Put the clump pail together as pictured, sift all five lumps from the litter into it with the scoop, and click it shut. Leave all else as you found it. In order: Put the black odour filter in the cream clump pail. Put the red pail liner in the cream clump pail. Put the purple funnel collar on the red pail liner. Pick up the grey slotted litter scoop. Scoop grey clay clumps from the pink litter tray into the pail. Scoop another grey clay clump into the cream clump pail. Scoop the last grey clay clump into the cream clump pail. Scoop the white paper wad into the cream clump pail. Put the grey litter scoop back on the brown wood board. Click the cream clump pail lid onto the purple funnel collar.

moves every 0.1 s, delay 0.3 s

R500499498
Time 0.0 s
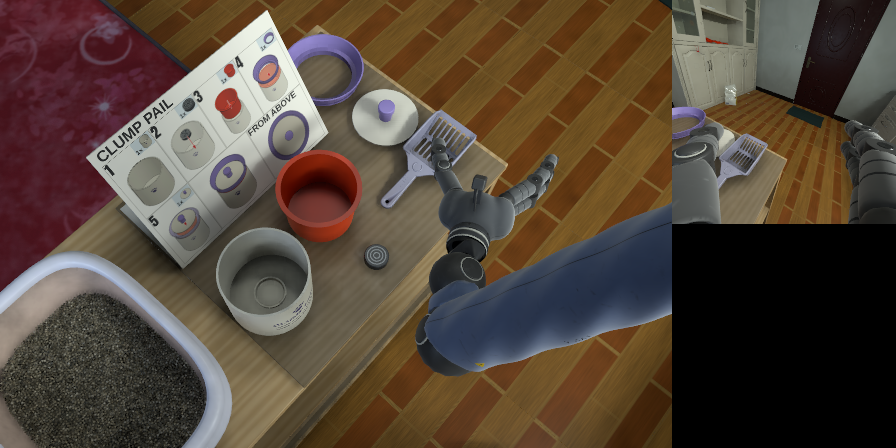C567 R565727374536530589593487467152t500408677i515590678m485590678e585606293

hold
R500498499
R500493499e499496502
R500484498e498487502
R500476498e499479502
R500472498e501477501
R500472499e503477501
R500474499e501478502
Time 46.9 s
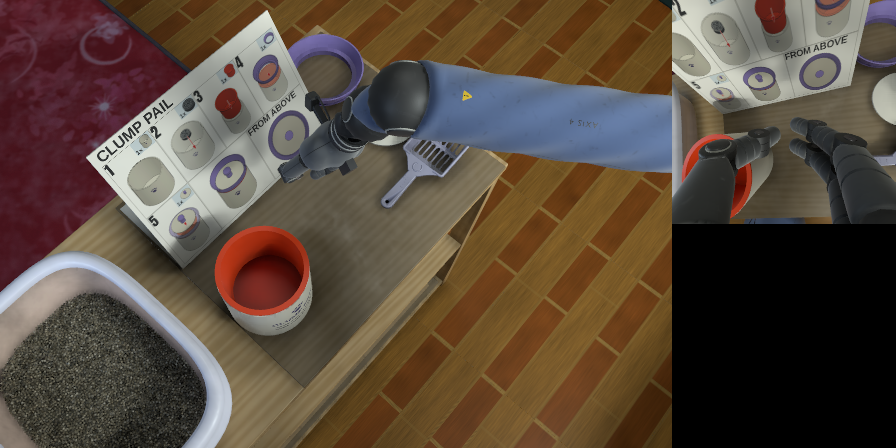C567 R489744384462591516582525551011t500484677i515517680m485518679e626662337

R522498551493508503500
R522499551493508503500e494508504
R521501550494507503500e490507504
R520505549495507503500e485509506
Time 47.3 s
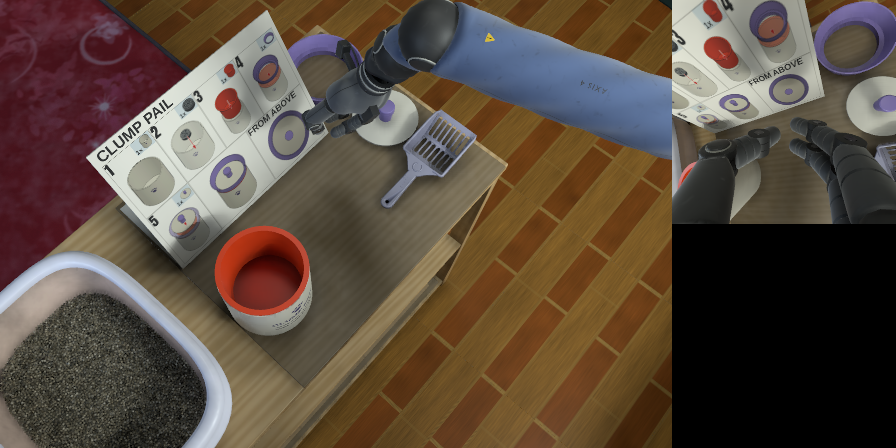C567 R499744406459591510586534538011t500484677i515517680m485518679e628667338

R520509547495507503500
R519512546495507503500
R519517544494506503500
R517520542495506503500
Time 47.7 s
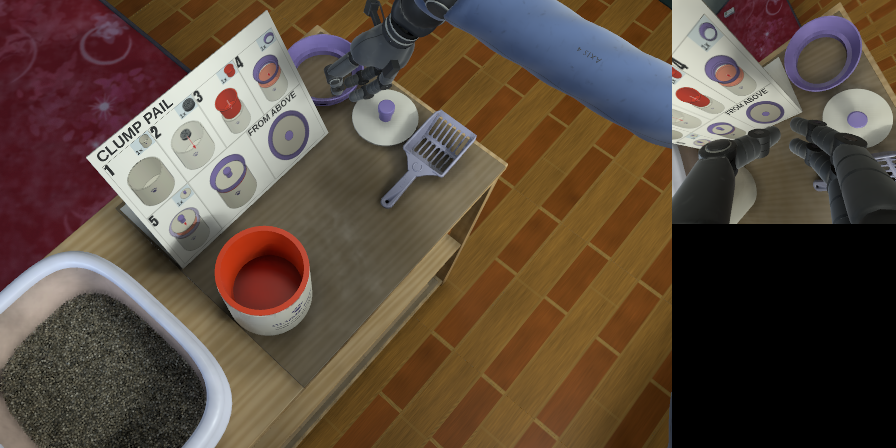C567 R507746425456590506587540528011t500484677i515517680m485518679e624668340

R518522542495506502500
R518523540496506502500
R516524539496506502500
R518525540495506502500e437530507
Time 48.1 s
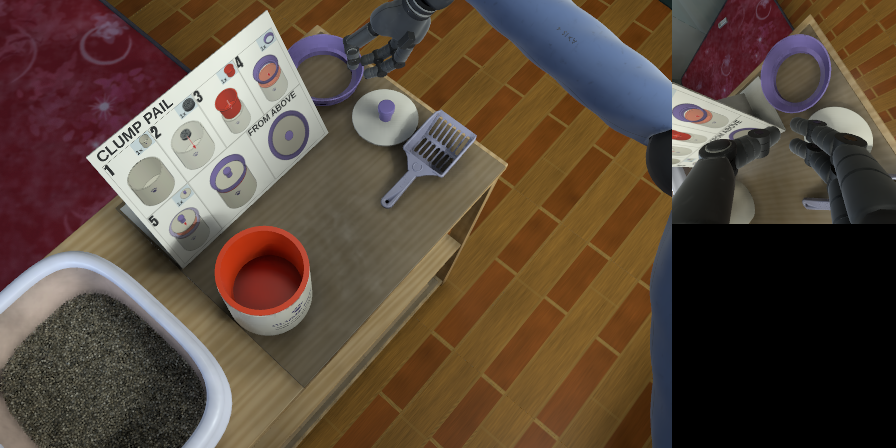C567 R516755446452588501587547515011t500484677i515517680m485518679e610676344

R516523539496506502500e436537504
R511512524498504501500e456533502
R504503507e481520502
Re495509501
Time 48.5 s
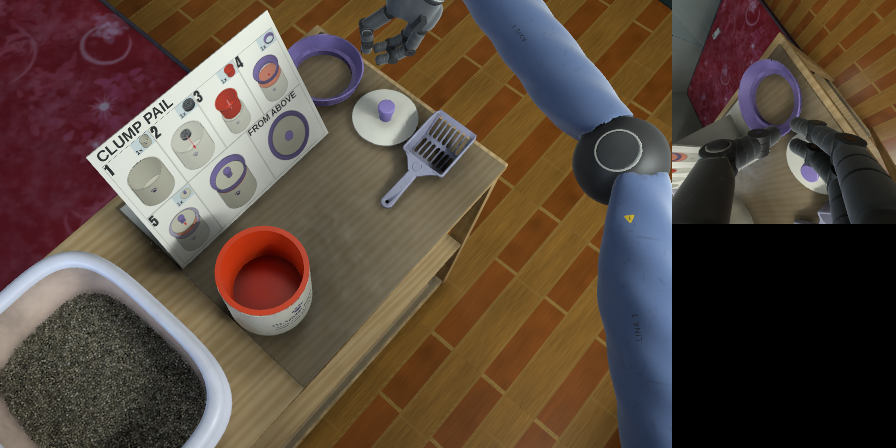C567 R523765461450586498586550505011t500484677i515517680m485518679e594683346

hold
R499500497t500497500i500501498m500500499
R495507497t500492500i500505498m500504499
R491513497
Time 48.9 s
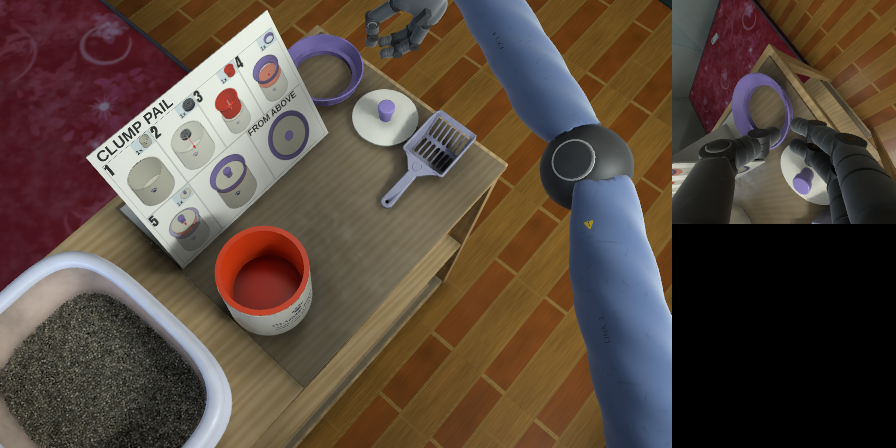C567 R525767466449586498586551502011t500484677i515517680m485518679e585688347

R489515496i500505500
R489515496
R490515496
R491516496
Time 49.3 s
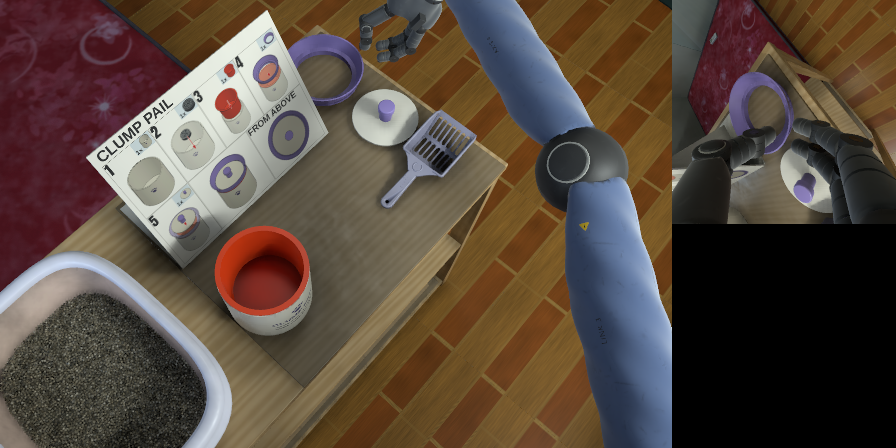C567 R521772466449586498586551502023t500476677i515522678m485522678e583691347

R493515496
R496515496
R498515497
R499514497
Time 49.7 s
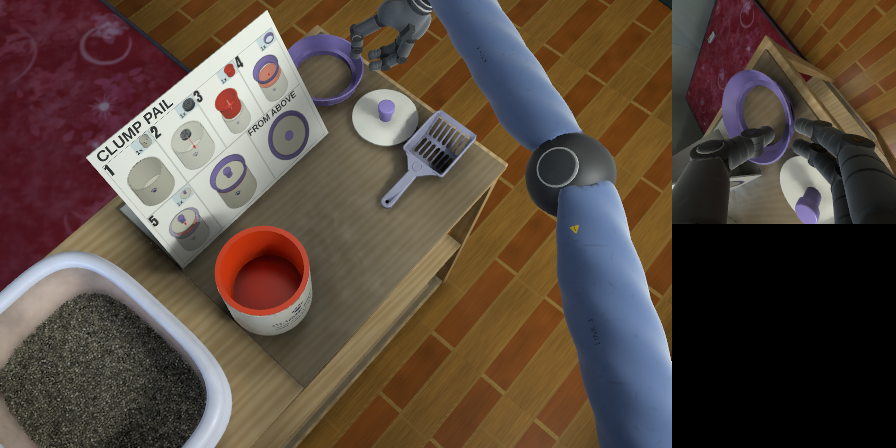C567 R517779465449586498586551502024t500476677i515522678m485522678e581695347

R499508497
R500502497
hold
hold
